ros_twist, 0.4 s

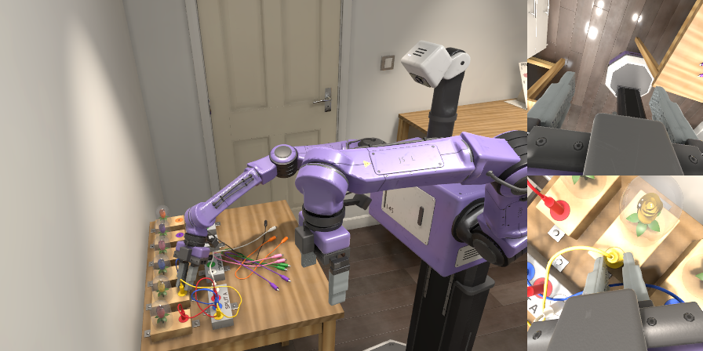R 742 -207 51, 43 37 -82, 66 -75 1, 21. L 531 249 382, 0 0 -100, 0 -100 0, 94. Base. Camera 798 718 882, -30 -83 -47, -93 36 -6

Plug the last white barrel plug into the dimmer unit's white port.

right_twist: {linear: {x: -0.108, y: -0.070, z: 0.125}, angular: {x: -0.19, y: 0.24, z: -0.10}}
right_gripper: {position: 0.021}
left_twist: {linear: {x: 0.000, y: 0.000, z: 0.000}, angular: {x: 0.00, y: 0.00, z: 0.00}}
left_gripper: {position: 0.094}
cmd_vel: {linear: {x: 0.000, y: 0.000}, angular: {z: 0.000}}
